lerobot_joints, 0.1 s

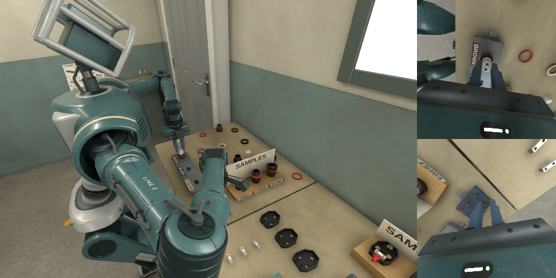R joints 98 79 -117 139 -104 76 -85, 284 -282 50, 0 0 -100, -54 -84 0, 18. L joints 89 35 -101 135 -98 83 11, 277 93 74, 0 0 -100, 100 0 0, 21. Torso joints 336. Base. Camera 103 -684 598, 33 79 -53, 90 -43 -8
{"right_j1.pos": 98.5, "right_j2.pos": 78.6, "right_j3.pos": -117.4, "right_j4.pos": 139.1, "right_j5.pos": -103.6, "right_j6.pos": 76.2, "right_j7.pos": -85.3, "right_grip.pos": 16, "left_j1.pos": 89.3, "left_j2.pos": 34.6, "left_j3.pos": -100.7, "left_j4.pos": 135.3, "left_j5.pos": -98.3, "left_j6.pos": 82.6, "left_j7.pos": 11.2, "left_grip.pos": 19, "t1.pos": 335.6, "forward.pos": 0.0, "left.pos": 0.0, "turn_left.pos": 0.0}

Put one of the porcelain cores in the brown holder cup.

{"right_j1.pos": 98.5, "right_j2.pos": 78.6, "right_j3.pos": -117.4, "right_j4.pos": 139.1, "right_j5.pos": -103.6, "right_j6.pos": 76.2, "right_j7.pos": -85.3, "right_grip.pos": 16, "left_j1.pos": 88.8, "left_j2.pos": 34.4, "left_j3.pos": -101.4, "left_j4.pos": 135.5, "left_j5.pos": -99.8, "left_j6.pos": 82.4, "left_j7.pos": 11.7, "left_grip.pos": 13, "t1.pos": 335.6, "forward.pos": -0.2, "left.pos": 0.0, "turn_left.pos": 0.0}
